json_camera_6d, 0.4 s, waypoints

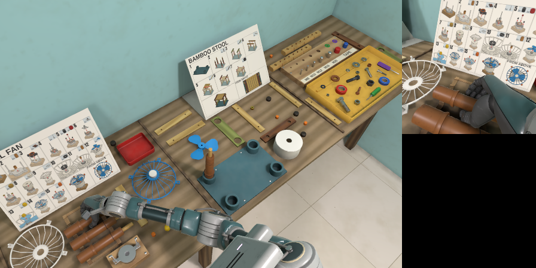R -416 315 1210, -38 76 52, -62 -63 47, 38, tips 15 21 124, 21 73 125, 4 73 125, -13 74 122, -27 76 109. Base. Camera 1181, 0 -61 -80
{"arm": {"position": [-0.416, 0.315, 1.210], "rotation": [-0.688, 0.143, -0.711, -0.616, -0.633, 0.469], "gripper": 0.038, "thumb": [0.015, 0.021, 0.124], "index": [0.021, 0.073, 0.125], "middle": [0.004, 0.073, 0.125], "ring": [-0.013, 0.074, 0.122], "little": [-0.027, 0.076, 0.109]}, "base": [0.000, 0.000, 0.000]}

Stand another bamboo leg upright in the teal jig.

{"arm": {"position": [-0.416, 0.316, 1.212], "rotation": [-0.690, 0.143, -0.710, -0.615, -0.633, 0.470], "gripper": 0.035, "thumb": [0.015, 0.023, 0.124], "index": [0.021, 0.070, 0.125], "middle": [0.004, 0.071, 0.125], "ring": [-0.013, 0.071, 0.122], "little": [-0.027, 0.074, 0.109]}, "base": [0.000, 0.000, 0.001]}
